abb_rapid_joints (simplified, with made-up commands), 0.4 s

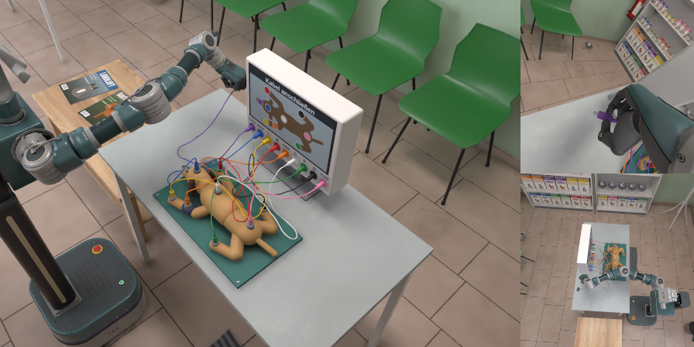R joints 106 14 -107 44 -107 83 -97, 763 -159 186, 5 3 -100, 62 -79 1, 2, tips 18 34 106, 19 58 108, 7 45 62, -10 43 56, -22 42 51. Torso joints 577. Base. Camera -63 -1235 1209, 45 51 -74, 75 -66 0
MoveAbsJ [105.7,13.7,-106.8,44.3,-106.9,83.4,-96.9], v10, fine, tool0;
g_MoveTo 2.1;
Set_thumb [18.3,34.2,105.9];
Set_index [18.6,57.7,107.5];
Set_middle [6.8,44.9,62.3];
Set_ring [-10.5,43.2,55.6];
Set_little [-22.0,41.9,50.7];
Set_torso [576.9];
Set_base [0.0,0.0,0.0];

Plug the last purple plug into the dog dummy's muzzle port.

MoveAbsJ [114.9,24.9,-108.3,66.2,-105.6,93.3,-107.8], v300, fine, tool0;
g_MoveTo 0.0;
Set_thumb [20.3,44.2,100.9];
Set_index [20.6,47.7,102.5];
Set_middle [6.8,44.9,62.2];
Set_ring [-10.7,43.5,55.5];
Set_little [-21.3,41.0,51.4];
Set_base [0.1,0.1,0.0];
